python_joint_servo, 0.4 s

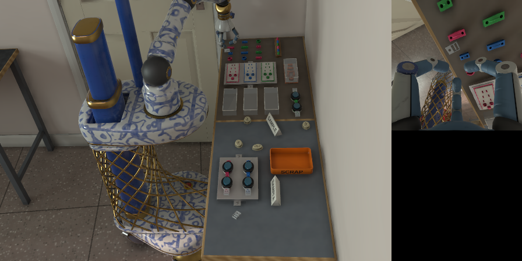R joints -75 60 -12 61 12 61 114, 278 562 812, 0 -2 -100, 62 -78 1, 30, tips 0 -23 132, 20 11 133, -19 11 133. Torso joints 500. Base. Camera 451 -1405 2035, -14 73 -67, 99 10 -11
arm.servo_j([-1.309, 1.055, -0.215, 1.060, 0.208, 1.062, 1.998])
arm.gripper.move(0.030)
arm.move_thumb(0.000, -0.023, 0.132)
arm.move_index(0.020, 0.011, 0.133)
arm.move_middle(-0.019, 0.011, 0.133)
torso.move(0.500)
base.move(0.000, 0.000, 0.000)

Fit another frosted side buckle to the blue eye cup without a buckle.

arm.servo_j([-1.311, 1.087, -0.215, 1.013, 0.212, 1.064, 2.015])
arm.move_thumb(0.000, -0.023, 0.133)
